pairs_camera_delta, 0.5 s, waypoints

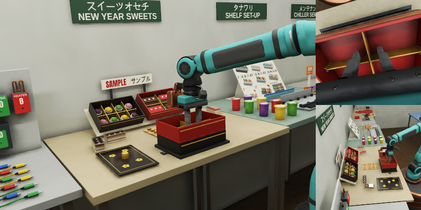R 138 77 1094, 7 97 21, -84 17 -52, 39. Camera 1246, -7 -97 -22

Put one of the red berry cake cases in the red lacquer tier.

position x=-2 y=-77 z=+1 rotation rx=+0.5 ry=+7.0 rz=+1.6 grip=+19
